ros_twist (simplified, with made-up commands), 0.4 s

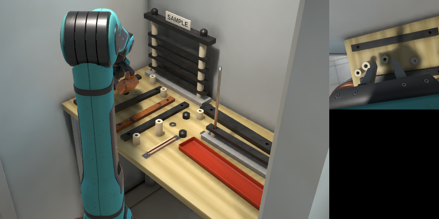R 437 454 79, 1 35 -94, 100 -2 0, 41. Camera -393 -704 945, 57 59 -57, 72 -69 0

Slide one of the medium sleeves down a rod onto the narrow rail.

twist: {linear: {x: -0.002, y: 0.000, z: -0.027}, angular: {x: 0.01, y: 0.00, z: 0.00}}
gripper: {position: 0.041}
